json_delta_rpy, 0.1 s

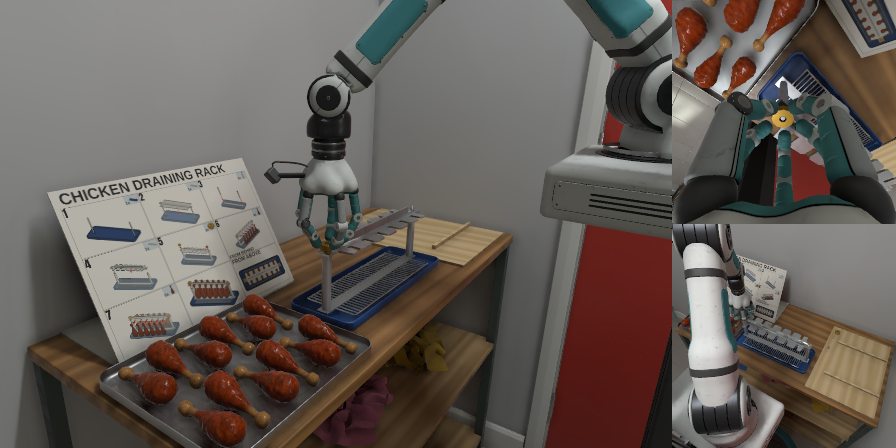R 500 311 943, 0 0 -100, -16 -99 0, 32, tips 0 -24 146, 22 -9 146, 15 19 146, -13 20 146, -23 -6 146. Base. Camera -10 964 1234, 57 -76 -30, -80 -60 2

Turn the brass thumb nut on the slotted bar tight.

{"arm": {"position": {"x": -0.1, "y": 0.0, "z": 1.7}, "rotation": {"roll": 0.0, "pitch": 0.0, "yaw": 9.6}, "grip": 0.21}}
